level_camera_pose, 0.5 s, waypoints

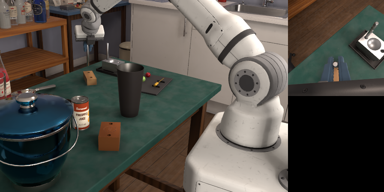R -224 394 1353, -19 81 56, 95 1 31, 9. Base. Camera 530, 2 41 91, 100 -4 0
R444599588481581556595501531009 B500500500

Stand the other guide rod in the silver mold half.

R472597600481580556595501531000
